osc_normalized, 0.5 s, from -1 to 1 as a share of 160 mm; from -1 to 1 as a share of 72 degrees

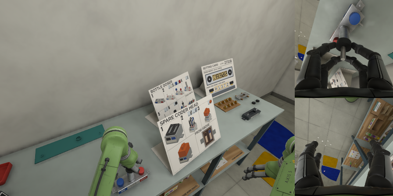R 402 -467 969, 0 0 -100, 57 82 0, 126, tips 18 -74 147, 18 74 147, -18 74 147, -18 -74 147. L 445 101 991, 24 -10 -97, 38 93 0, 33, tips 18 24 147, 18 -25 147, -18 -5 141, -18 6 141. Base. Head 4 36. Camera 119 5 1603, 81 6 -59, 7 -100 0

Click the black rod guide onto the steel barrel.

[0.002, 0.000, -0.001, 0.000, 0.000, 0.000, -1.00, 0.000, 0.000, 0.000, 0.000, 0.000, 0.000, 0.000, 0.000, 0.000, 0.000, 0.000, 0.000, -0.024, -0.013, -0.012, 0.000, 0.000, 0.000, 0.73, 0.000, 0.008, 0.005, 0.000, -0.008, 0.006, 0.000, -0.008, 0.008, 0.000, 0.008, 0.007, 0.000, 0.000, 0.000, 0.000, 0.000]
